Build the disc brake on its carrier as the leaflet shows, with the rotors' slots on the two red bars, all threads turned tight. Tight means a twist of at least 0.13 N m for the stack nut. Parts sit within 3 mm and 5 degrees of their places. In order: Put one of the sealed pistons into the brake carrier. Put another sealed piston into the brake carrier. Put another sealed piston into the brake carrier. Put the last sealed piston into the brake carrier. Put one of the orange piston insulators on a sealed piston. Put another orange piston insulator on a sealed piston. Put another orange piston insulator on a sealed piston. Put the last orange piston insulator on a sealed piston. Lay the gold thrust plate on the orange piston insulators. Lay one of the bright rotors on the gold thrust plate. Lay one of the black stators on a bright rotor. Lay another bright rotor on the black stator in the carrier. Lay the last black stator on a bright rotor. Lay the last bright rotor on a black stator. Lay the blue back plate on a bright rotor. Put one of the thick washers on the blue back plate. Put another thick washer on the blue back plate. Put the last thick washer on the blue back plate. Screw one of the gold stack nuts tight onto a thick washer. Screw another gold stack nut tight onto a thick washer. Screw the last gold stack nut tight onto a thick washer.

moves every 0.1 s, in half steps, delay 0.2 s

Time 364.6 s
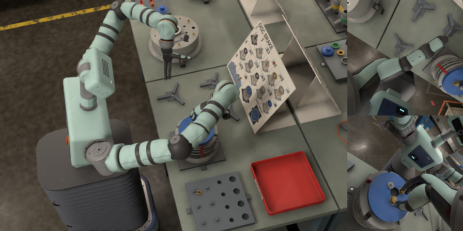C553 R501869522500600500400500509029t513518605i518560605m504560605e479830467 L468856577500541409519411459071t601496542i519411604m504415608e414829650

hold
Rt500497500i499505501m500497498
Rt500488501i498514502m500486489
Rt500478500i496520500m501478474
Rt500476499i496521498m501481467
Rt500482498i497515497m501490473
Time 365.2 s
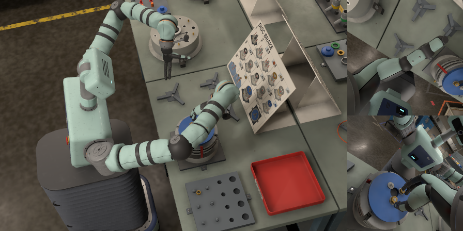C553 R501869522500600500400500509033t513515605i517566607m504555602e479830467 L468856576500541409519411459071t601496542i519411604m504415608e414829650

Rm501497485
hold
Rm500500496
R497496497500498500500t500506501i500498501m500501497
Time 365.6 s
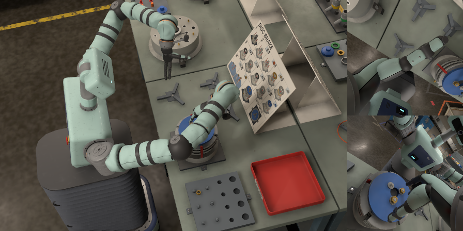C553 R501869522500600500400500509058t513491604i513588604m505536567e479830467 L468856576500541409519411459071t601496542i519411604m504415608e414829650

R497494497500490500500t500510498i500492500
R495492493500478500500t500513493i500489495
R494490479500466500500t500513487i500488490
R493492462498458499500t500511488i500489487
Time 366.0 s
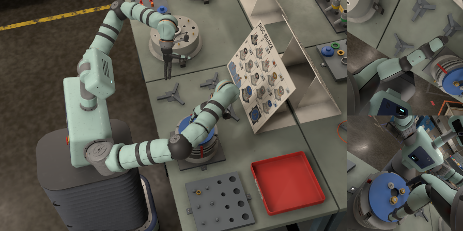C553 R501869522500600500400500505052t513496604i513585605m505537563e479829468 L468856576500541409519411459071t601496542i519411604m504415608e414829650

R490498438500448497500t500511493i500490492
R487506417500440500500t500510497i500490496
R486518403499436502500t500503499i500499498
R486530395500436500500t500507498i501493497m500500498
